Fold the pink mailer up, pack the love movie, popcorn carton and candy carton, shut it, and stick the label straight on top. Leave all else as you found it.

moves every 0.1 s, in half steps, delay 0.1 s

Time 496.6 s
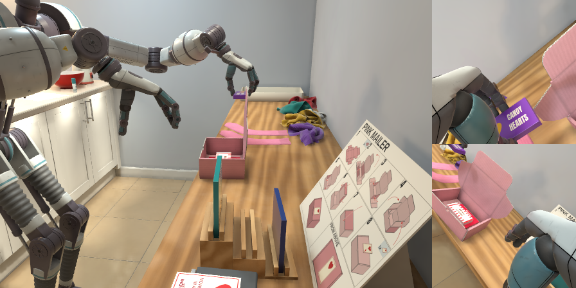C519 R453559472509600503596491528119t522486652i529630654m506630654e339522386 L521556596507600506404505527048t523479653i530411655m506411654e418529688

L425512471500538503500e467498533
L450520450500540503500t500491499e494506505
L472520431500540503500e514512482
L484524422500540503500
L487524417500540503500
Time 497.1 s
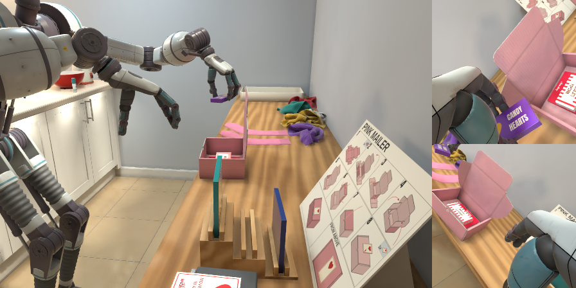C519 R453559472508600503596491528119t522486652i529630654m506630654e339522386 L506560585508600505418504557048t522479653i530411655m506411654e417531689

L487526420500540500500
L488524421500540500500
L488522421500540500500
L487522420498540501500
L487524420500540500500e531512451
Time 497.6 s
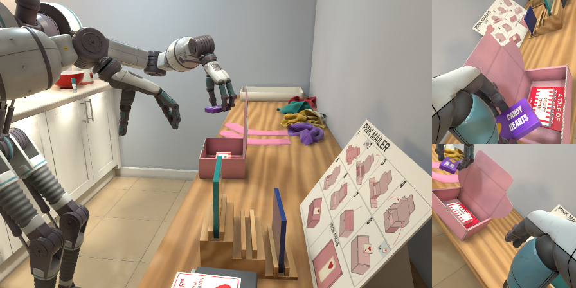C519 R453559472508600502596491528119t522486652i529630654m506630654e339522386 L503566565509600502443503582048t522479653i530411655m506411654e425537677

L488526421500540500500
L489522423500540500500
L492522430500538500500
L497518440500538500500
L507516457500540500500
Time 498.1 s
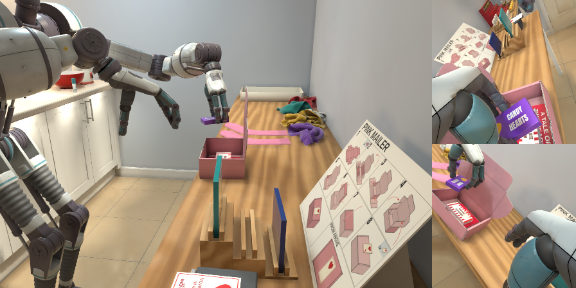C519 R453559472508600502596491528119t522486652i529630654m506630654e339522386 L501572545509600500476502597048t522479653i530411655m506411654e433540663

L517516472498538501500
L528528487500532500500
L532540493500526500500
L523532497
L510512500500504500500
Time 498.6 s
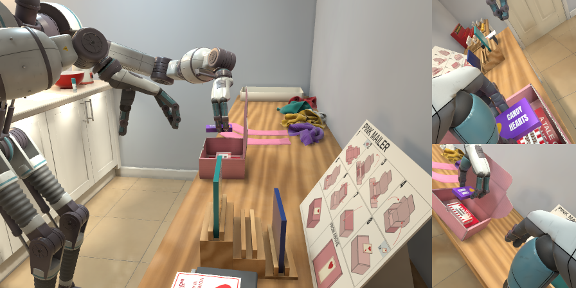C519 R453559472508600502596491528119t522486652i529630654m506630654e339522386 L506579540508600497505502600048t522479653i530411655m506411654e437542652

hold
hold
L503528500500502497500
L506556498502504493500t499491499i499506499e494516499
L506574498502504493500e492524496
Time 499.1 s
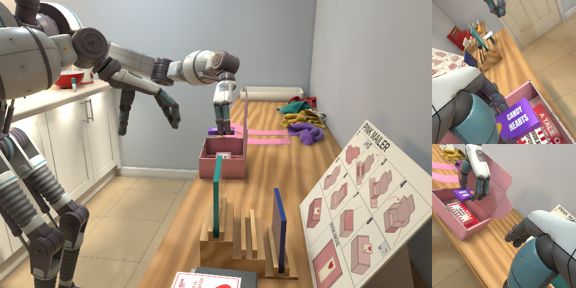C519 R453559472509600503596491528119t522486652i529630654m506630654e339522386 L507583540510599497506502600048t522479653i530411655m506411654e436544652

L504564499501504494500e490524497
L500564500e489526496
L498562501
L500548500
L500534500
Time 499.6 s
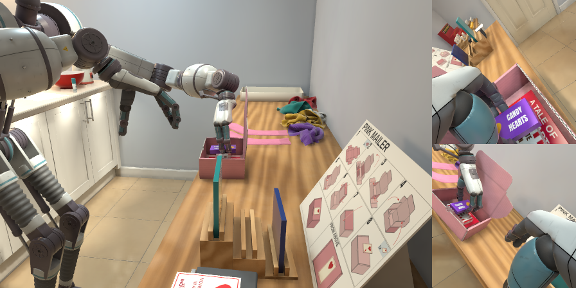C519 R453559472508600503596491528119t522486652i529630654m506630654e339522386 L508600540513599498508501600048t521479653i529411655m506411654e434550650

L499518498
hold
hold
hold
hold
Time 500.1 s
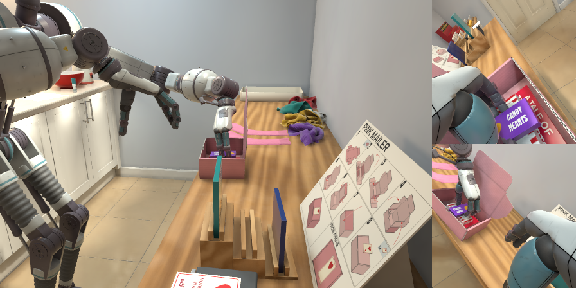C519 R453559472508600503596491528119t522486652i529630654m506630654e339522386 L508604539513599498508501600048t521479653i529411655m506411654e434551650

hold
L502500499
hold
L502500499
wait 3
Rt500508501i500497501m500496500 Lt501496500i500503500m500501500
Rt500512501i500493501m500493500 Lt499500500i500501500m500501500
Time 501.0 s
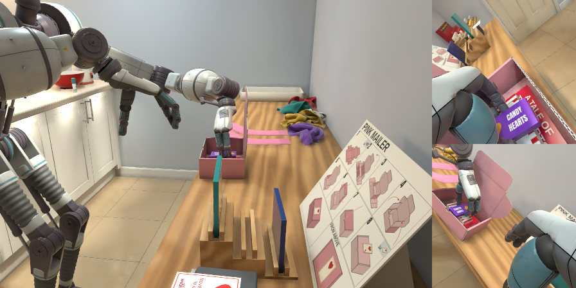C519 R453559472508600503596491528119t522488652i529629654m506629654e339522386 L508604539513599498508501600048t521479653i529411655m506410654e434551650

Rt500513501i500490501m500490500 Lt500501500i500499500m500499500
Rt500511500i501490500m500489500
Rt499510500i501491500m500489500 Lt500501500i500499500m500498500
Rt499510500i500491500m500490500 Li500499500
Rt500511500i500490500m500490500 Lt500505500i500495500m500495500
